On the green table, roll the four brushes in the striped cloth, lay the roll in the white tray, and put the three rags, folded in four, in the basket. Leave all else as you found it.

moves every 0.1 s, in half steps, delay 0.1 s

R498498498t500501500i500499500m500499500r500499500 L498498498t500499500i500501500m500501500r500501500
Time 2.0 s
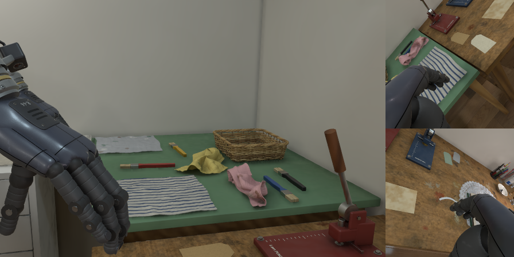C512 R469544336500600500600500494096t515488623i521606624m504606625r487607622l472604602e413526272 L414557450500600500400500507096t515512623i521394624m504394625r487393622l472396602e341564444

R490498484500498500500t500509501i500491501m500491500r500491500l500493504 L502494488500510500500t500491501i500509501m500509500r500509500l500507504
R476496460500492500500t500511501i500487501m500488500r500488500l500491505 L508488470500524500500t500489501i500513501m500512500r500512500l500509505
R468494444500488500500t500515501i500486501m500488500r500488500l501491504 L512482458500534500500t500485501i500514501m500512500r500512500l501509504
R466494440500488500500t500513500i500488500m500488500r500488500l501490504 L514480456500536500500t500487500i500512500m500512500r500512500l501510504
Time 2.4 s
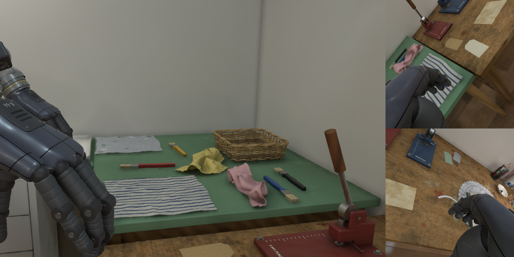C512 R466544331500600500600500497083t515497624i521594625m504597625r488597622l472597606e413528268 L416556446500600499402500518083t515503624i521405625m504403625r488403622l472403606e343564444

R466494442500490500500t500502500i500499500m500499500r500493500l500494502 L514482456500536500500t500498500i500501500m500501500r500507500l500505502e520478512
R468494444500490500500t500512500i500494500m500496500r500493500l500493502 L512482458500536500500t500488500i500506500m500504500r500507500l500507502e510470516
R468494444500488500500t500504500i500497500m500496500r500497500 L512482458500536498500t500496500i500503500m500504500r500503500e508464518
R466494442500488502500m500495500r500497500l500498500 L512482458500536498500m500505500r500503500l500503500e510462518
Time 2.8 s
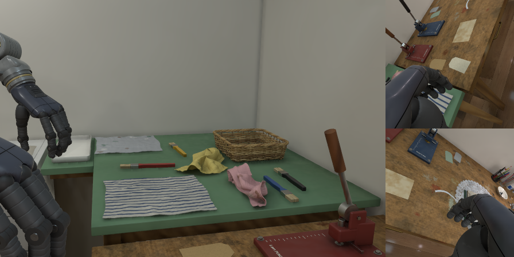C512 R459543318501600500600499506064t515509625i521586626m504590625r488587622l472588609e410532255 L419552437500600500410500544064t515491625i521413626m504410625r488413622l472412609e347558447

R466496442500488502500t500501500m500499500r500499500 L514482458500534500500t500499500m500501500e514460518
R468496444500488500500t500499500m500498500 L514482458500534500500t500501500m500502500e516458516
R468494444500488500500m500498500 L514482456500536500500e520460514
R468494442500490500500 L512482458500536500500e522458512
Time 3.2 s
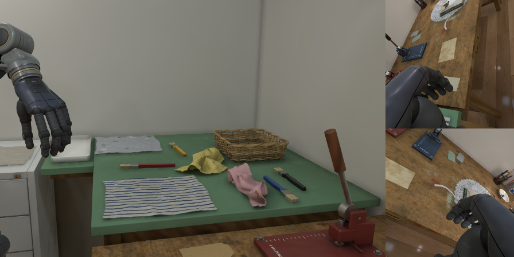C512 R453542306501600500599499515060t515510625i521584626m504586625r488585622l472587609e405536243 L423548428500600500425500567060t515490625i521416626m504414625r488415622l472413609e349550451

R468496442500490500500e464502444 L512484458498536500500e524456510
R466494444500488500500e458490438 L514482458498536500500e526456508
R466494444500488502500e458498446 L514482456500536500500e536462504
R468494442500488502500e460510456 L512482458500534498500e538464500
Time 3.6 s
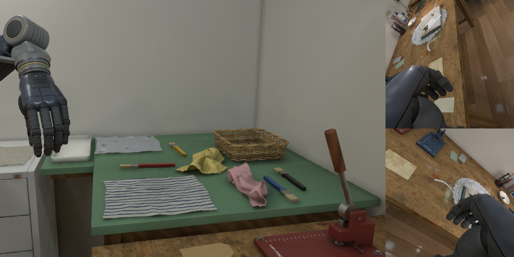C512 R446541294501600500597499523060t515510624i521584626m504585625r488585622l472587609e397537231 L427545419500600500447500585060t515490624i521416626m504415625r488415622l472413609e354540454

R468496442500488500500e454506454 L512484458500534500500e538464498
R466494444500490500500e446498450 L514482458500536500500e546466496
R466494444500490500500e448502458 L514482458500536500500e548466492
R468494444500488500500e452514468 L512482458500536500500e546462492
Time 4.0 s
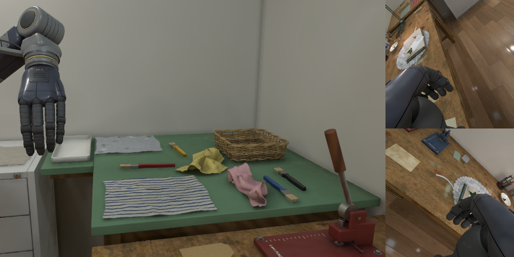C512 R439540282501600500595500531060t515510624i521584626m504585625r488585622l472587609e387537220 L430541410500600500471500596060t515490624i521416626m504415625r488415622l472413609e363532453

R476496458 L508488468500526500500e532466492
R488498480500496502500 L504494486
R496500498500498502500
hold
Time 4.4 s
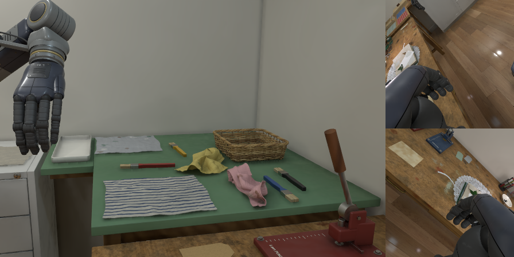C512 R436540274500600500593500536060t515510624i521584626m504585625r488585622l472587609e380540216 L432539405500600500486500599060t515490624i521416626m504415625r488415622l472413609e370526452

hold
hold
R498498498 L496498498
R496498496 L496498498
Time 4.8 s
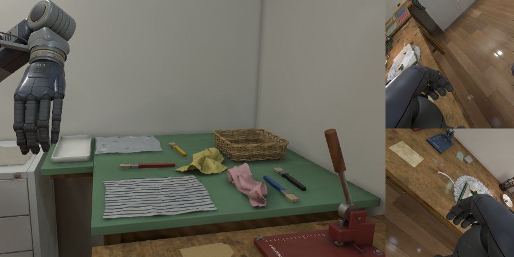C512 R436540275500600500593500536060t515510624i521584626m504585625r488585622l472587609e380540216 L432539405500600500486500599060t515490624i521416626m504415625r488415622l472413609e369526452

L496498498
hold
hold
hold
B500503501
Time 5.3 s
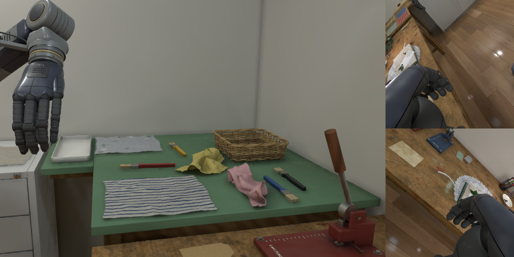C512 R436539274500600500593500536060t515510624i521584626m504585625r488585622l472587609e380540215 L432539405500600500486500599060t515490624i521416626m504415625r488415622l472413609e369526452

B499512505
B497523509
B496535514
B495545518
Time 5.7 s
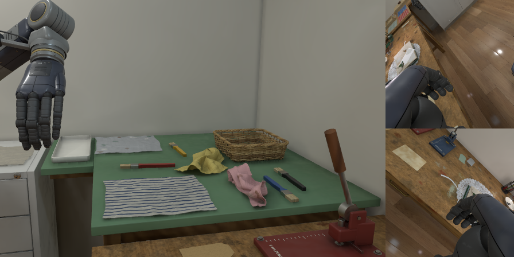C512 R436540282500600501593500538060t515510624i521584626m504585625r488585622l472587609e381540221 L430539412500600501484499599060t515490624i521416626m504415625r488415622l472413609e367526458

B494553521
B492558523
B492562524
B492563525
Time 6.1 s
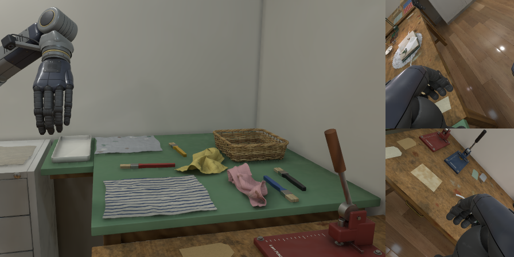C512 R437540319500600500589500545060t515510624i521584626m504585625r488585622l472587609e387540255 L422539449500600500476500597060t515490624i521416626m504415625r488415622l472413609e355526490

B492562525
B492560524
B493555522
B494548519
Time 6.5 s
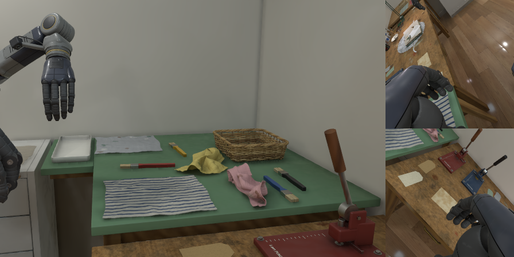C512 R436539355500600500586500551060t515510624i521584626m504585625r488585622l472587609e391540287 L410539483500600500469500595060t515490624i521416626m504415625r488415622l472413609e341526518

B496539516
B497529512
B498517507
B499506503
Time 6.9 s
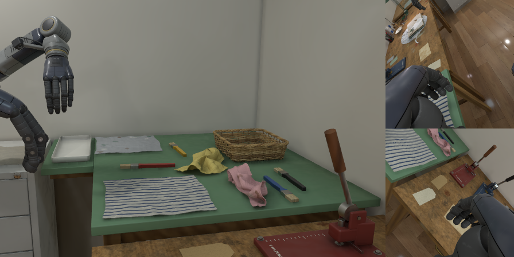C512 R434539372500600500584500554060t515510624i521584626m504585625r488585622l472587609e391540301 L404539499500600500466500594060t515490624i521416626m504415625r488415622l472413609e334526531

B500501501
B500501500
B500502500
B500504501
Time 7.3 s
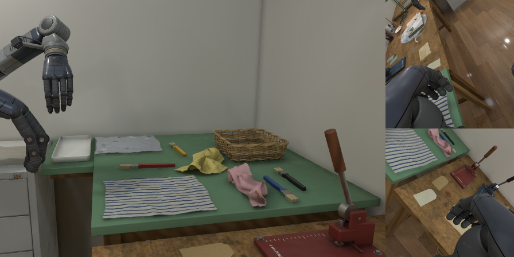C512 R434540372500600500584500554060t515510624i521584626m504585625r488585622l472587609e391540303 L404539499500600500466500594060t515490624i521416626m504415625r488415622l472413609e333526533

B500505502
B499506502
B499506502
B499506503
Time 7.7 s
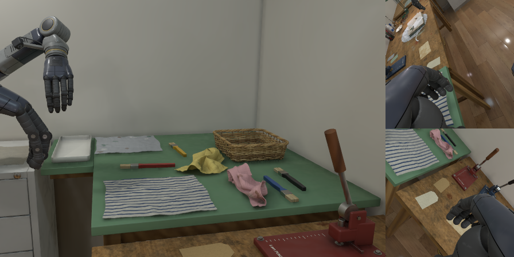C512 R434539375500600500584500555060t515510624i521584626m504585625r488585622l472587609e392540306 L403539502500600500465500594060t515490624i521416626m504415625r488415622l472413609e332526535

B499507503
B499508503
B499509503
B499509504
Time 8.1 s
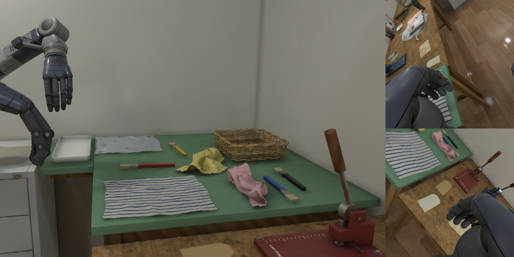C512 R433539380500600500583500556060t515510624i521584626m504585625r488585622l472587609e392540310 L401539507500600500464500593060t515490624i521416626m504415625r488415622l472413609e329526539

B499509504
B499510504
B499510504
B499510504
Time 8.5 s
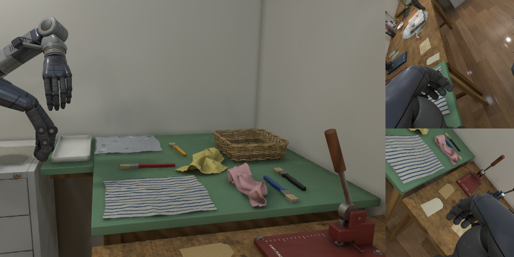C512 R432539386500600500582500557060t515510624i521584626m504585625r488585622l472587609e392540316 L398539512500600500463500593060t515490624i521416626m504415625r488415622l472413609e327526543

B499511504
B499511504
B499511504
B499510505
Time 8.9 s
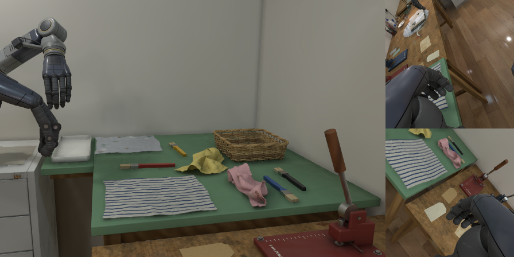C512 R432539391500600500582500558060t515510624i521584626m504585625r488585622l472587609e392540320 L396539517500600500462500593060t515490624i521416626m504415625r488415622l472413609e325526547

B499510505
B499510504
B499510503
B499510504
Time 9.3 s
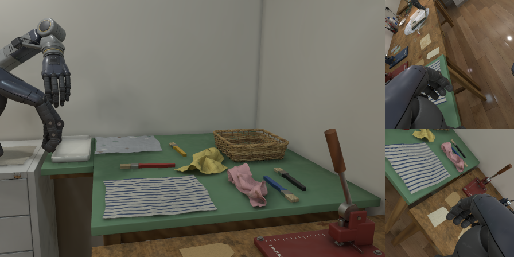C512 R431539397500600500581500559060t515510624i521584626m504585625r488585622l472587609e392540325 L394539522500600500461500592060t515490624i521416626m504415625r488415622l472413609e322526551

B499509504
B499508503
B499507503
B499507503
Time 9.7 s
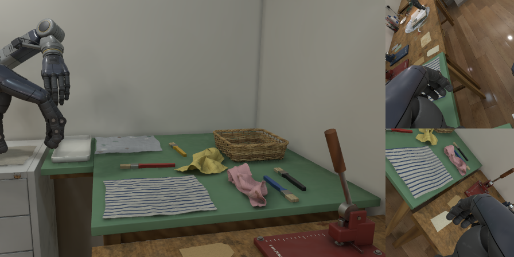C512 R430539402500600500580500560060t515510624i521584626m504585625r488585622l472587609e392540330 L392539527500600500460500592060t515490624i521416626m504415625r488415622l472413609e319526555

B499507502
B499506502
B500504502
B500503502
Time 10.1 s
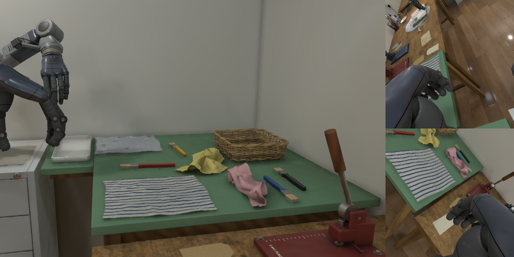C512 R429539406500600500580500560060t515510624i521584626m504585625r488585622l472587609e391540333 L390539530500600500459500591060t515490624i521416626m504415625r488415622l472413609e317526558

B500503501
hold
B500501500
hold
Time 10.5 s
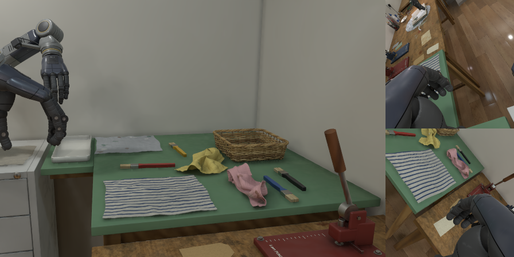C512 R429539407500600500580500560060t515510624i521584626m504585625r488585622l472587609e391540335 L389539531500600500459500591060t515490624i521416626m504415625r488415622l472413609e316526559

hold
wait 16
B501500500
B503500500
B505500501
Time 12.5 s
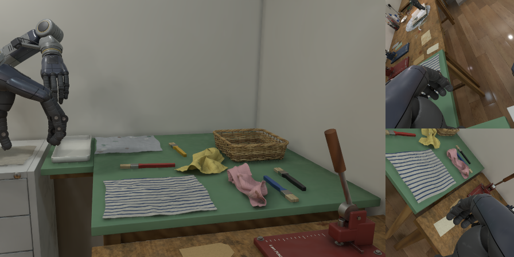C512 R429539407500600500580500560060t515510624i521584626m504585625r488585622l472587609e391540335 L389539531500600500459500591060t515490624i521416626m504415625r488415622l472413609e316526560

B505500501
hold
hold
hold
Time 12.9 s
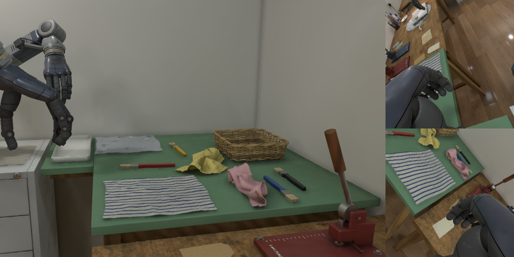C512 R431540408500600500580500561060t515510624i521584626m504585625r488585622l472587609e393540335 L392539532499600500459500591060t515490624i521416626m504415625r488415622l472413609e318526560

hold
hold
hold
hold
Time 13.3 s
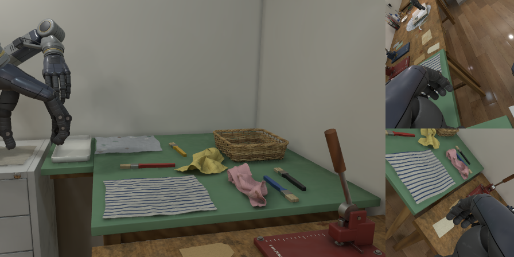C512 R430539407500600500580500561060t515510624i521584626m504585625r488585622l472587609e393540335 L391539532500600500459500591060t515490624i521416626m504415625r488415622l472413609e318526560

hold
hold
hold
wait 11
B502498502
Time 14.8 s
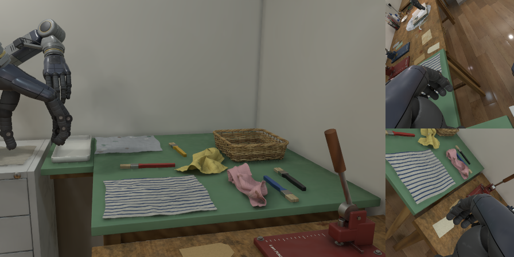C512 R431539407500600500580500561060t515510624i521584626m504585625r488585622l472587609e393540335 L391539532500600500459500591060t515490624i521416626m504415625r488415622l472413609e318526560

B508490508
B516481515
B520478518
B515483513
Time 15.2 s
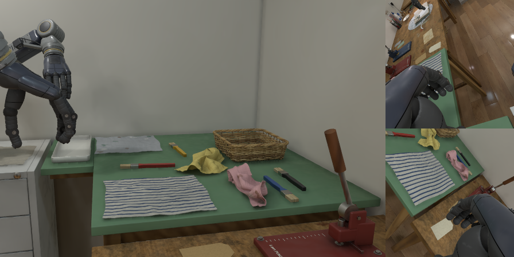C512 R434539408500600500578500562060t515510624i521584626m504585625r488585622l472587609e400540334 L392539531500600500457500590060t515490624i521416626m504415625r488415622l472413609e319526557

B508493505
B508500500
B516502500
B527501500
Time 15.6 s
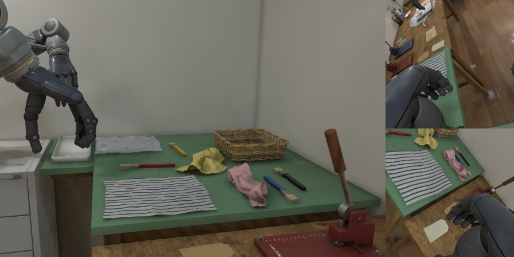C512 R442539406500600500577500564060t515510624i521584626m504585625r488585622l472587609e408540333 L396539529500600500455499589060t515490624i521416626m504415625r488415622l472413609e322526554

B537500500
B545499500
B551499500
B555500500
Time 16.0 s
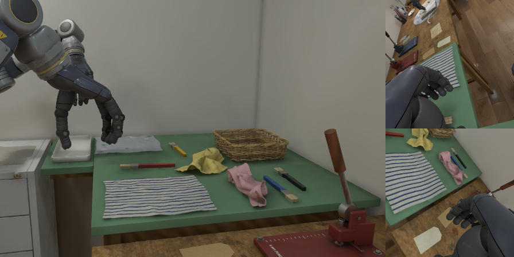C512 R456540411500600500577500564060t515510624i521584626m504585625r488585622l472587609e422540338 L411539533500600500455500589060t515490624i521416626m504415625r488415622l472413609e337526558

B556500501
B555500501
B553500500
B549500500
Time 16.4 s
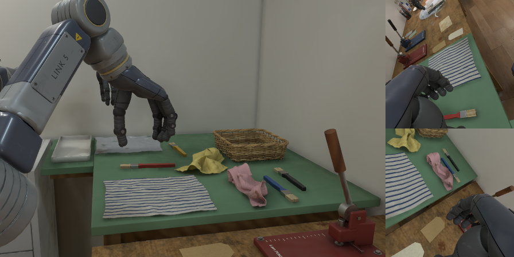C512 R480540418500600500577500564060t515510624i521584626m504585625r488585622l472587609e446540344 L434539540500600500454500589060t515490624i521416626m504415625r488415622l472413609e360526564

B543500500
B535500500
B526500500
B515500500
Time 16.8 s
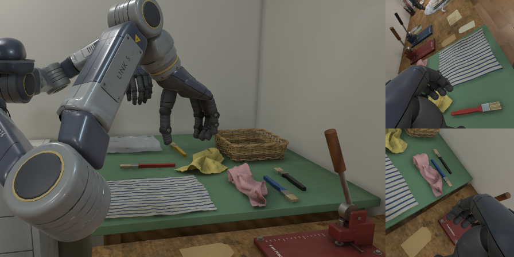C512 R499540422500600500577500564060t515510624i521584626m504585625r488585622l472587609e464540349 L453539545499600500454500589060t515490624i521416626m504415625r488415622l472413609e378526569

B506500500
hold
hold
hold
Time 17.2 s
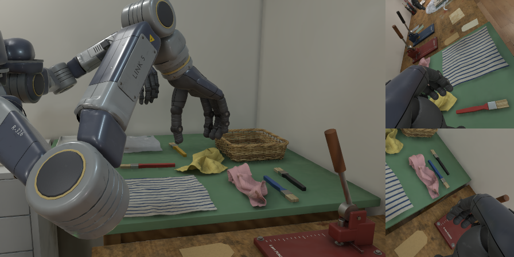C512 R502539423500600500577500564060t515510624i521584626m504585625r488585622l472587609e468540350 L456539546500600500454500589060t515490624i521416626m504415625r488415622l472413609e382526570

hold
R522514530502506498500t500505500i500496500m500495500r500495500l500494500 L504516494500504500500t500495500i500504500m500505500r500505500l500506500
R538526558502510496500t500512500i500489500m500488500r500488500l500487500 L504530490500508500500t500499500i500503500m500504500l500505500
R546532572502512496500i500488500m500488500r500488500l500488500 L506536490500510500500t500490499i500505499r500505500l500504500
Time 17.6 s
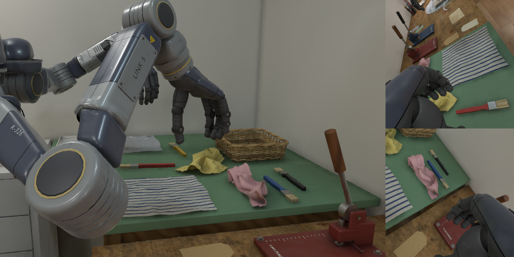C512 R505541428501600501578499562055t515512625i521582626m504582625r488582622l472583609e471540354 L457541545500600500456500590056t515488625i521417626m504418625r488418622l472417609e383528570

R548532572502514494500t500510500i500489500m500490500r500490500l500495500 L506536490500510500500t500498500i500503500m500503500l500503500
R546530570502514494500t500508498i500495499m500497499l500496500 L506536486500510500500t500496500i500505500m500505500r500505500l500504500
R546530568502512494500t500501500i500497500m500497500e526498550 L506536486500510498500t500497500i500505500m500505500l500504500e508516496
R546532570504512494500t500506499i500495499m500497499e522500550 L506536486500510498500t500494500i500503500m500501500
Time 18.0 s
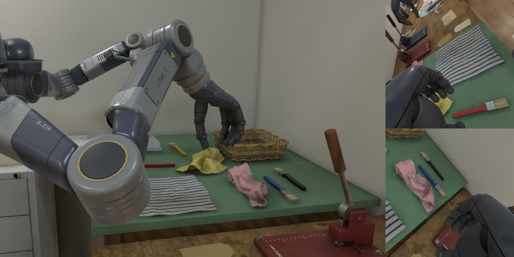C512 R514547442503600501583496555032t515524624i521570625m504571625r488571622l472574609e476541362 L459549543499600500462500593048t515484624i521422625m504421625r488422622l472421609e385532570

R546532570504514494500t501517496i500489498m500494499 L504534488500510500500t501479496i500510499m500505499
R548532570504514494500t500503500i500498500m500499500 L506534488500510500500t500496500i500503500m500502500
R548530570504514494500t500494501i500504501m500501501 L506536488500508500500t500504500i500499500
R548532570502512494500m500503501 L506536488500510500500t499511502
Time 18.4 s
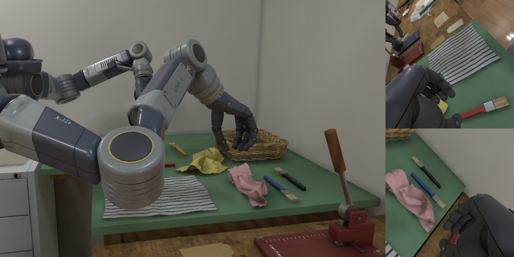C512 R526555459508600503589492546017t516533623i521564625m504567625r488570622l472572609e481541379 L460558540500600500470500596029t516472623i521429625m504426625r488425622l472423609e387537569

R546532570502512494500 L506536488500510500500
R546532570504514494500e510494570 L506534488500510500500e510514496
R548530570504514494500 L506534486500510500500e510512496
R548530568504514494500 L506534486500510500500e510512496
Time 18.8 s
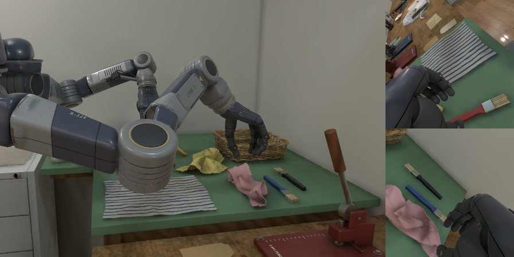C512 R537563476511599504592488537030t515524624i521569625m504570625r488570622l472572609e483539394 L462566538499600500478500597040t515481625i521426625m504426625r488425622l472423609e389541568

R548530570504512494500 L506536488500510498500e512518494
R548530570504512494500 L506536488500510498500e512518494
R544526564502512494500 L506532488502508500500
R526516538502508496500 L504518490
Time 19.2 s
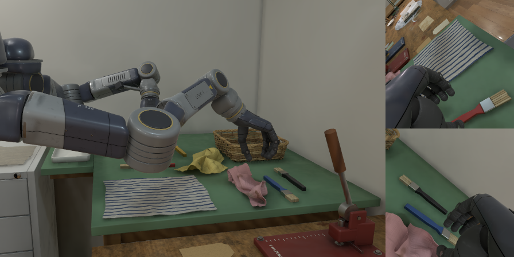C512 R546569489514599504594485529030t515524624i521569625m504570625r488570622l472572609e482538408 L464573536500600499484501599040t515481625i521426625m504426625r488425622l472423609e390544567

L500506494500502500500
R500498496502502498500
hold
hold
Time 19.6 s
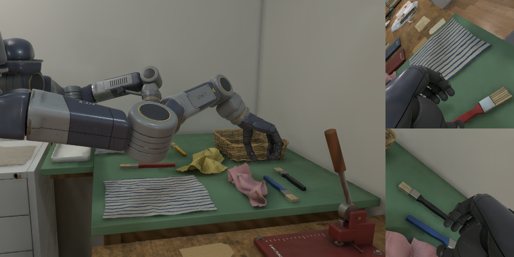C512 R550571495516599504595483525030t515524624i521569625m504570625r488570622l472572609e480537415 L464576535500600500486500599040t515481625i521425625m504426625r488425622l472423609e391545567

L498498500
hold
hold
L498496498
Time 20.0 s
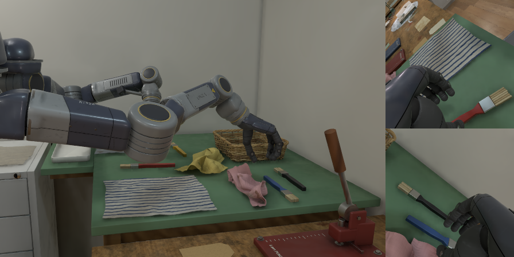C512 R550571495517599504595483525030t515524624i521569625m504570625r488570622l472572609e480537415 L464576535500600500486500599040t515481625i521425625m504426625r488425622l472423609e391545567

hold
hold
hold
R522526500t500502500i500498500m500499500r500498500l500499500 L502520500t500495500i500504500m500505500r500505500l500505500
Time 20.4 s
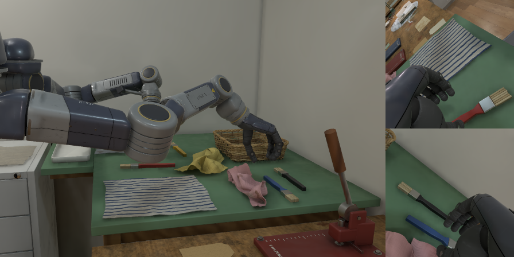C512 R550571495517599504595483525030t515524624i521569625m504570625r488570622l472572609e480537415 L464576535500600500486500599040t515481625i521425625m504426625r488425622l472423609e391545567

R546554502500500498500t500509499i500495499m500497499 L506542502500498500500
R554566502t500503500i500498500m500499500 L508552502i500504500
R550562502502500496500t500499500i500501500m500499500 L508548502t501491498i500503499m500502499r500502500
R530546498 L504536500t500499500i500501500m500501500
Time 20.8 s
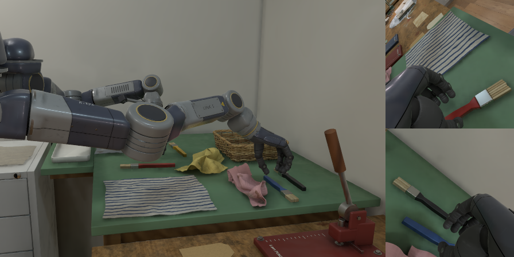C512 R560584496517598505595482525024t515528624i521566625m504568625r488568622l472571609e477538424 L466586536499600500486500599029t515475624i521430625m504431625r488430622l472428609e392550565

R508530496 L500524498
R498522496 L498516496i500500501e498504498
R496520496 L498514498e498502500
R498512496 L498510498m500499500e500502500
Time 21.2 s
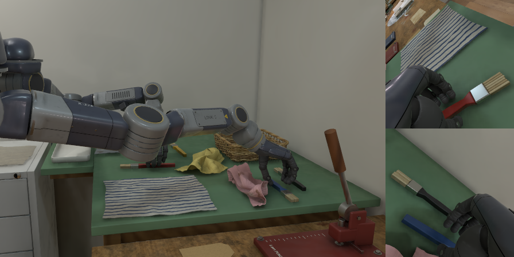C512 R562589496518598505595481525027t515526624i521568625m504568625r488568622l472571609e475540426 L466590536500600500486500599029t515475625i521430625m504431625r488430622l472428609e391551564

R498504496
L500498498
Rt500500501
hold
hold
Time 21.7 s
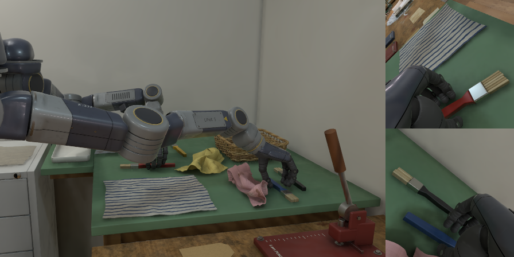C512 R562590496518598505595481525027t515526624i521568625m504568625r488568622l472571609e475541426 L466591536500600500486500599030t515475625i521431626m504430625r488430622l472428609e391552564

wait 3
R498504498 L500500498
R498508498t500505500i500496500m500496500r500496500l500496500 Lt500495500i500505500m500504500r500504500l500504500
Rt500506500i500495500m500495500r500495500l500495500 Lt500494500i500506500m500505500r500505500l500505500
Ri500495500m500495500r500495500l500495500 L500500498i500506500m500505500r500505500l500505500
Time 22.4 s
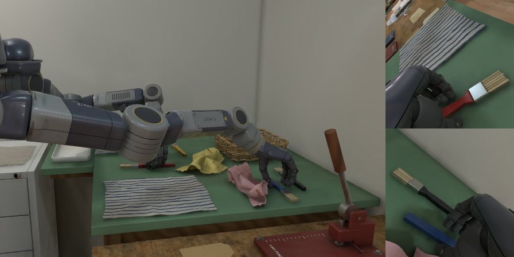C512 R562590496518598505595481525026t515526625i521567625m504567625r488567622l472570609e475540427 L466591536500600500486500599028t515475625i521432626m504431625r488431622l472429609e391552564

Rt500506500i500495500m500495500r500495500l500495500 L500500498500498500500t500495500i500506500m500505500r500505500l500505500
Rt500501500i500495500m500499500r500495500l500495500 Lt500495500i500504500m500505500r500505500l500505500
Rt500504499i500498500m500498500r500494500l500494500 Lt500499500i500501500m500505500r500505500l500505500
Rt501511497i500495498m500496499r500495500l501494500 Lt500496499i500504499m500501500r500507500l500507500
